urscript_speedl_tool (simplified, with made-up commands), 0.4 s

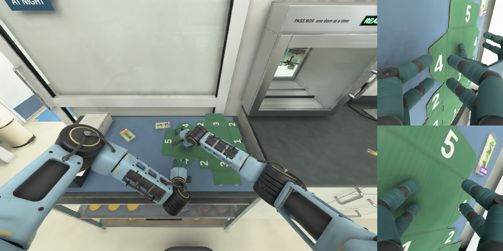R -37 602 497, -34 76 55, -40 -65 65, 56, tips 19 -37 131, 19 36 131, -19 36 131, -19 -37 131. L -41 596 321, -1 58 81, -1 -81 58, 17, tips 19 17 130, 19 -17 130, -19 -16 130, -19 17 130. Base. Head 0 45. Camera 1528, 0 71 71, 100 0 0

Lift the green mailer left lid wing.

right: speedl(in_tool([0.000, 0.000, 0.000, 0.00, 0.00, 0.00]), a=5)
right: rq_move(97)
right: set_thumb([0.000, 0.000, 0.000])
right: set_index([0.000, 0.000, 0.000])
right: set_middle([0.000, 0.000, 0.000])
right: set_ring([0.000, 0.000, 0.000])
left: speedl(in_tool([-0.001, 0.000, 0.002, 0.00, 0.00, 0.00]), a=5)
left: rq_move(255)
left: set_thumb([0.000, -0.012, -0.002])
left: set_index([0.000, 0.014, -0.002])
left: set_middle([0.000, 0.011, -0.001])
left: set_ring([0.000, -0.014, -0.001])
set_base([0.000, 0.000, 0.000])
set_head([0.00, 0.00])
